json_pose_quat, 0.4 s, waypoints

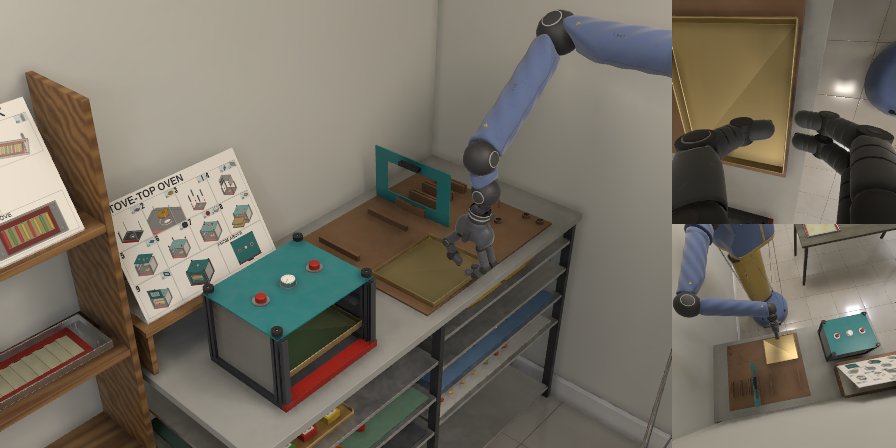R 674 -317 73, 15 -9 -98, -84 51 -18, 22, tips 0 -23 159, 15 21 160, -15 21 160. Base. Camera 595 1621 1440, 19 -82 -54, -98 -21 -2
{"arm": {"position": [0.674, -0.317, 0.073], "rotation": [0.044, -0.491, 0.866, -0.078], "gripper": 0.022, "thumb": [0.000, -0.023, 0.159], "index": [0.015, 0.021, 0.160], "middle": [-0.015, 0.021, 0.160]}, "base": [0.000, 0.000, 0.000]}

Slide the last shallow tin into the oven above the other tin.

{"arm": {"position": [0.677, -0.314, 0.014], "rotation": [0.044, -0.487, 0.869, -0.076], "gripper": 0.021, "index": [0.015, 0.022, 0.160]}}
